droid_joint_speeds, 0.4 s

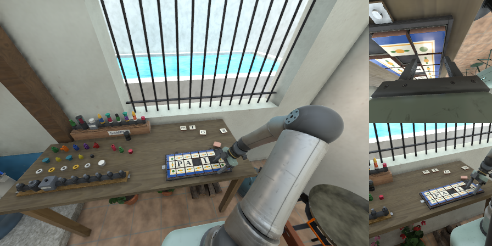R joints 55 38 25 119 18 46 43, 406 -121 27, 0 56 -83, -100 0 0, 66. Torso joints 500. Camera 17 138 703, 77 -11 -63, -14 -99 0

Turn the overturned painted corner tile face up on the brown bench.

[-0.04, -0.11, -0.01, -0.02, -0.03, 0.09, 0.06, 0.40, 0.000]
